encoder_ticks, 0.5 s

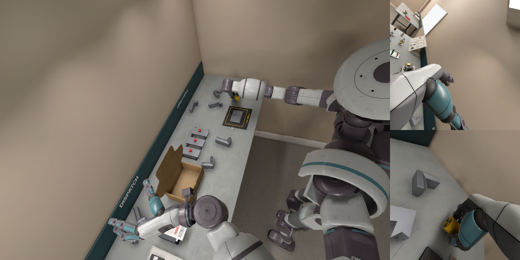R joints 50 34 -37 72 9 -103 75, 745 -474 42, -23 -9 -97, 36 -93 0, 32, tips 22 31 153, 33 83 155, 9 84 154. L joints 78 114 -57 136 -150 61 -11, 498 610 621, 99 -5 -14, -4 -99 10, 119, tips 21 14 152, 30 -130 154, 6 -130 154. Torso joints 565. Base. Camera 135 607 1204, 47 -43 -77, -80 -58 -17
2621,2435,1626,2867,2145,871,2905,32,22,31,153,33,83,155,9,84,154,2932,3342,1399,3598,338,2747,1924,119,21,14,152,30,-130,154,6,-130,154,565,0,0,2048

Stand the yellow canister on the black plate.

2513,2487,1700,3058,2164,918,3037,17,25,64,142,31,66,150,8,68,148,2929,3341,1396,3598,335,2747,1924,119,21,13,152,30,-130,154,6,-130,154,566,0,0,2048
